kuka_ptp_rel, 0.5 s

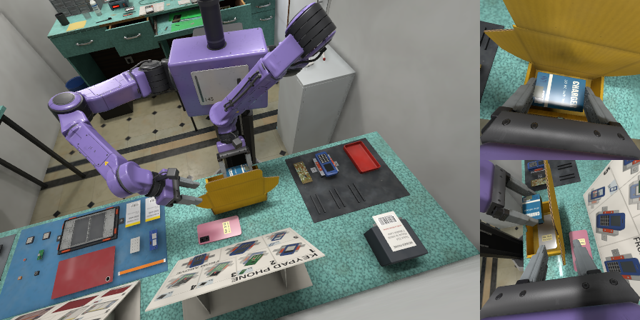R joints 106 54 72 101 114 74 -87, 489 -115 210, -11 63 -77, 98 18 0, 48. L joints 136 4 56 129 62 72 112, 392 20 150, 55 10 -83, 18 -98 0, 84. Torso joints 795. Base. Camera 806 65 821, -57 -4 -82, 7 99 -10

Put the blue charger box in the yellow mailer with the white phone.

R: PTP_REL {A1 -0.05, A2 -0.12, A3 0.01, A4 0.02, A5 0.00, A6 -0.14, A7 0.14}
L: PTP_REL {A1 -3.73, A2 -3.98, A3 -1.23, A4 -3.37, A5 -2.30, A6 -0.09, A7 2.48}
L: GRIP(74.2)
